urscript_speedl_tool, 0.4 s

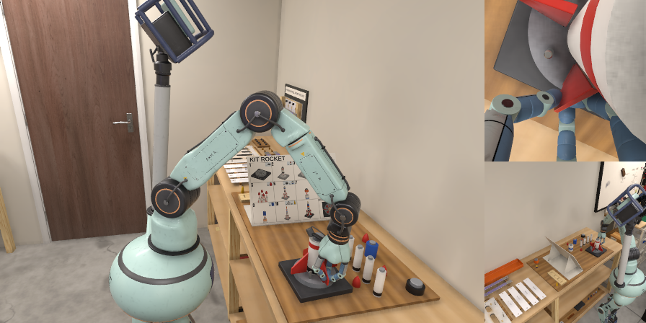R 276 658 803, -5 99 12, 97 2 24, 0, tips 0 -12 144, 8 4 143, -2 4 144. Base. Camera 1595, 1 34 94, 100 -2 0

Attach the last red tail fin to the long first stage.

speedl(in_tool([-0.002, 0.001, 0.017, 0.00, 0.00, 0.00]), a=5)
rq_move(223)
set_thumb([0.000, 0.000, 0.000])
set_index([0.000, 0.000, 0.000])
set_middle([0.000, 0.000, 0.000])
set_base([0.000, 0.000, 0.000])
